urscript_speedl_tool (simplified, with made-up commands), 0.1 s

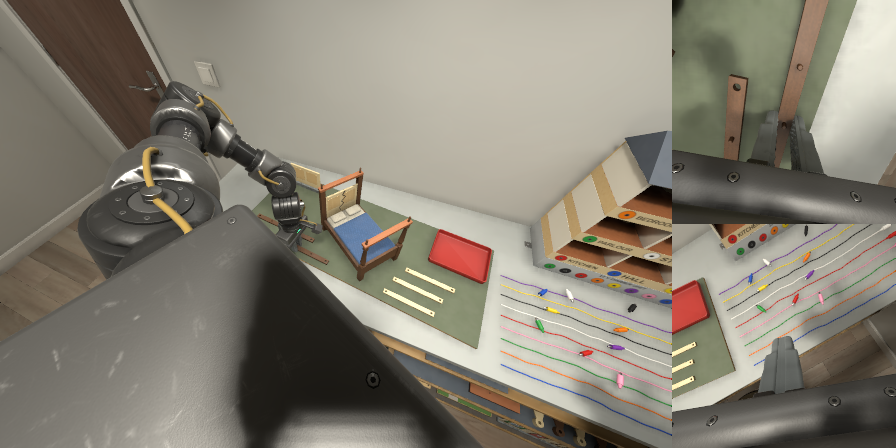R 538 437 -1, 37 82 44, 76 1 -65, 0. L -136 709 438, 0 100 0, -48 0 -88, 15. Base. Head 46 53. Camera 1532, 0 80 60, 100 0 0

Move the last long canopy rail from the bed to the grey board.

right: speedl(in_tool([0.000, 0.000, 0.000, 0.00, 0.00, 0.00]), a=5)
right: rq_move(255)
left: speedl(in_tool([0.000, 0.000, 0.000, 0.00, 0.00, 0.00]), a=5)
left: rq_move(181)
set_base([0.000, 0.000, 0.00])
set_head([0.00, 0.00])
